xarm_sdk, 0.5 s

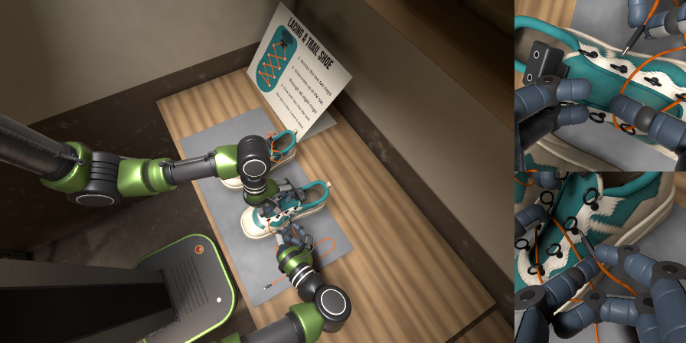R 513 -63 98, 42 67 -62, 76 -63 -17, 0, tips 0 -8 145, 12 4 144, -12 -21 97. L 526 14 118, 53 -26 -81, -84 -22 -49, 14, tips 0 16 130, 12 -15 131, -12 -16 130. Base. Camera 361 -136 800, 19 37 -91, 89 -45 0
right.set_servo_cartesian([513.0, -62.9, 97.7, -165.0, -50.4, 38.7])
right.set_gripper_position(0)
right.move_thumb(0.0, -7.7, 144.8)
right.move_index(11.5, 3.9, 144.0)
right.move_middle(-11.5, -21.5, 97.4)
left.set_servo_cartesian([525.7, 13.5, 118.4, -148.9, -19.6, -86.7])
left.set_gripper_position(97)
left.move_thumb(0.0, 16.1, 129.7)
left.move_index(11.5, -15.2, 131.0)
left.move_middle(-11.5, -15.6, 130.5)
base.move(0.0, 0.0, 0.0)

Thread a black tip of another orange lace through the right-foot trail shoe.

right.set_servo_cartesian([511.5, -54.8, 99.0, -165.0, -51.4, 39.8])
right.move_thumb(0.0, -3.9, 143.3)
right.move_index(11.5, -0.2, 141.9)
right.move_middle(-11.5, -22.0, 97.1)
left.set_servo_cartesian([524.6, 13.7, 119.0, -148.9, -19.7, -86.7])
left.move_thumb(0.0, 16.5, 129.8)
left.move_index(11.5, -15.2, 130.9)
left.move_middle(-11.5, -15.3, 130.8)
base.move(0.0, -0.1, 0.0)
